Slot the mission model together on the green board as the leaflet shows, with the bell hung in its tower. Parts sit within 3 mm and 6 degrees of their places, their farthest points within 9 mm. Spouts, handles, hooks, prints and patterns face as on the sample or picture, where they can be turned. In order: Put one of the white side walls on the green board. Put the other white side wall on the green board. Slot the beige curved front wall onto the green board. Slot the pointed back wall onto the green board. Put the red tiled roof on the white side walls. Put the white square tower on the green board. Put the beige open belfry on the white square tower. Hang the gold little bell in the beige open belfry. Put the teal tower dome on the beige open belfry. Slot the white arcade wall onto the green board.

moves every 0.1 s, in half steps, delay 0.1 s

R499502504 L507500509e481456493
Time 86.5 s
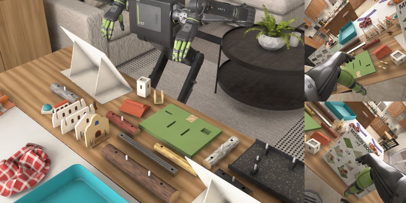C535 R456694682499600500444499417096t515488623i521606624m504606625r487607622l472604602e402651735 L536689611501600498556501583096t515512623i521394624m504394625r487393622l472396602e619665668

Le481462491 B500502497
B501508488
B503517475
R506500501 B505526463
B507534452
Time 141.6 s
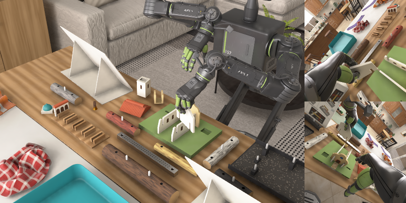C535 R554695598498600500431499428096t515488623i521606624m504606625r487607622l472604602e511651660 L535704527500600498590500543003t516463624i523444626m507444625r490457556l478458551e632683536

hold
hold
R501502504500500500500 L496502517500494502500
L488506530500486502500
L474510546498478502500
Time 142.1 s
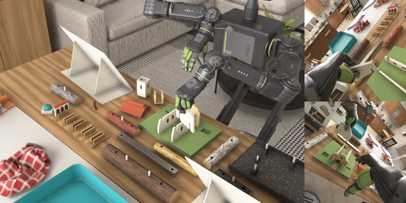C535 R553696598497600501431499428096t515488623i521606624m504606625r487607622l472604602e510652661 L534705528500600499589501546003t516463624i523444626m507444625r490457556l478458551e630683536

L465512555499474504500
L464514558501472506500
R506500503 L469516553501474504500
L472520548501476504500
L477524541501480504500
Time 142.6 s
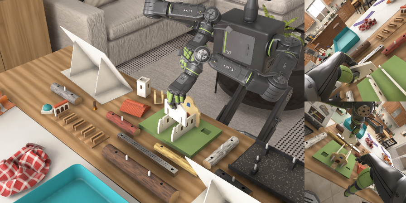C535 R553696598498600501431499428096t515488623i521606624m504606625r487607622l472604602e510652661 L525709541496600498575504566003t516463624i523444626m507444625r490457556l478458551e618684542

L486528528500486502500
L494526517
L501516510500498500500
hold
hold
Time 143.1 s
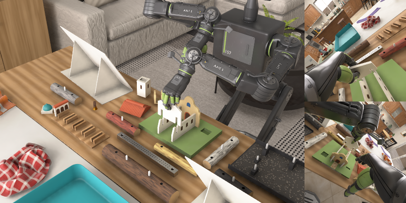C535 R553696598498600501431499428096t515488623i521606624m504606625r487607622l472604602e510652661 L522714546495600497569505573003t516463624i523444626m507444625r490457556l478458551e615687544

hold
L502500502
L502504502t502483494i499509496m499509496
L502512502500502502500t503480492i498511495m499510495
L502518502t503479492
L502520502
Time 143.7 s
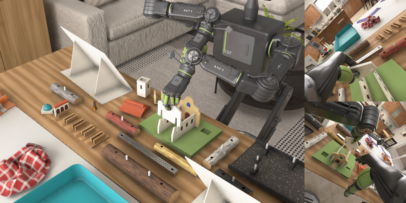C535 R553696599498600501431499428096t515488623i521606624m504606625r487607622l472604602e510652661 L521716546494600497569506572002t516463624i524445625m507445625r490457556l478458551e615688544

L505522503e485512510
L505526503e491512507
L503528504
L505530503
R506498501500500500500 L503528504
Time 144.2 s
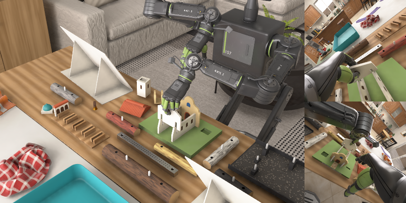C535 R553696599498600500431499428096t515488623i521606624m504606625r487607622l472604602e510652661 L521721546494600497569506572002t516462624i524445625m507445625r490457556l478458551e616691544

hold
hold
hold
L505510505498502500500
L507516507496502503500
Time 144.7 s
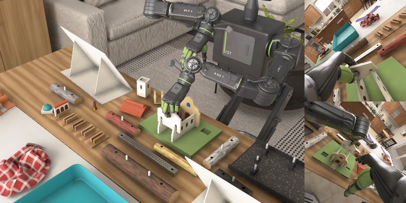C535 R553695599497600500431498428096t515488623i521606624m504606625r487607622l472604602e511652661 L521723546494600497569507572002t516462624i524445625m507445625r490457556l478458551e617692544

L505520507
L505522505
L505526503
L505526503
L505520503
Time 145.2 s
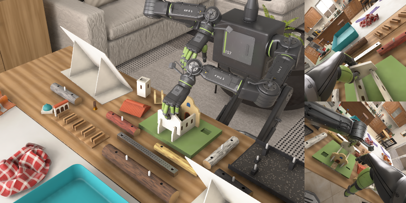C535 R553695599497600500431498428096t515488623i521606624m504606625r487607622l472604602e511652661 L521727546492600495570509571002t516462624i524444625m507445625r490457556l478458551e618694543

hold
hold
hold
L503516504
L503526504
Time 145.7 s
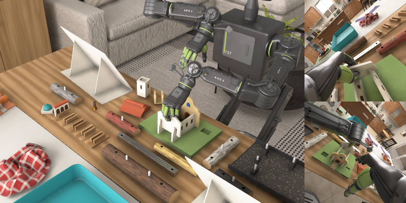C535 R553695599497600500431498428096t515488623i521606624m504606625r487607622l472604602e511652661 L521729546492600495570509571002t516462624i524445625m507445625r490457556l478458551e618695544

L503530504
L503530504502502498500
L503528504
L505524503500500498500
L505516503500500498500
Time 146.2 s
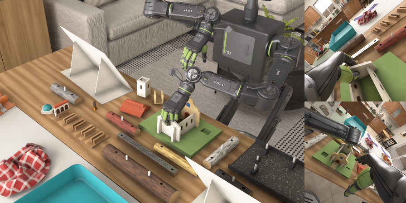C535 R553695599497600501431499428096t515488623i521606624m504606625r487607622l472604602e511652661 L521735546493600496570508571002t516462624i524445625m507445624r490457556l478458551e618698544

L505514503
hold
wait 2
Ri501500500r500492501l500499501
Ri502500500m501500500r500462496l502480507
Rm502500500r502438471l505448498
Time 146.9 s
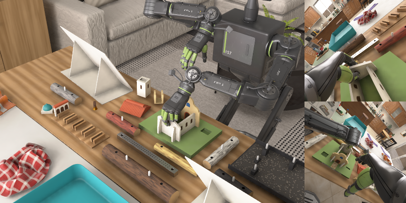C535 R553695599497600500431498428096t515488623i522605624m504606625r487600622l472603603e510652661 L521735546493600496570508571002t516462624i524445625m507445624r490457556l478458551e618698544

Ri502500500m502500500r502448450l507439471
Rr503476452l505461452
Rl502488465
Rl500500484
Rl500501495
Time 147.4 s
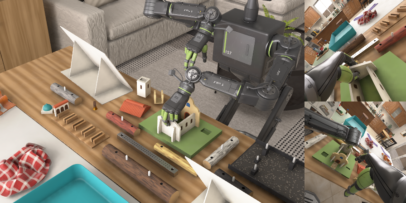C535 R553695599497600500431498428096t515488623i524605624m506606625r490540567l479538564e510652661 L521735546493600496570508571002t516462624i524445625m507445624r490457556l478458551e618698544

R496506501t500511501i500485501m500488500 L505512503t501489496i499505498m499505498
R478516501500498500500t500512501 L505506503t500499500i500501500m500501500
R456526502500494500500t500513501i500488500m500488500 L505504503t500502500i500498500m500498500
R436536505500492498500t500512500i500489500m500488500 L505502503t500504500i500496500m500496500
R422544505500492498500t500512500i500488500m500488500 L505488503t500510500i500490500m500489500r500501502l500501501
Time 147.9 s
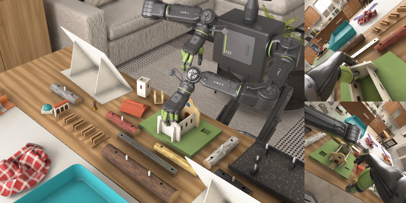C535 R546699598497600501433499426074t515502625i524589625m506592625r490540566l478539560e505659669 L521735546494600496570507571006t516464624i524443625m507443625r490457556l478458551e618698544

R416548506500492500500t500511500i500489500m500488500 L503468504t499511500i500489500m500489500r500503503l501503503
R414548506500492500500t500511500i500495500m500489500 L503452504t499508500i500493500r500502506l500501504
R412548504500492500500t500504500i500495500m500495500e486554560 L505446503t500503500r500501504l500501503e479468509
R411548502498492500500t500503500i500497500m500496500 L506440501500502500500l500499504
R413548502498492500500t500503500 L511434494500508498500r500500502
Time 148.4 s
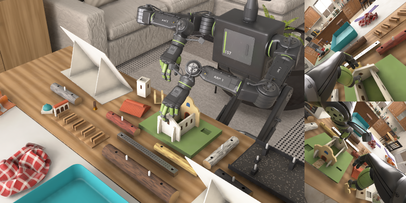C535 R521712599499600501439500421045t515516625i524575626m506577625r490540566l478539560e500673690 L521725546494600496571507570028t515475624i524432625m507432625r490460561l478460555e617691543

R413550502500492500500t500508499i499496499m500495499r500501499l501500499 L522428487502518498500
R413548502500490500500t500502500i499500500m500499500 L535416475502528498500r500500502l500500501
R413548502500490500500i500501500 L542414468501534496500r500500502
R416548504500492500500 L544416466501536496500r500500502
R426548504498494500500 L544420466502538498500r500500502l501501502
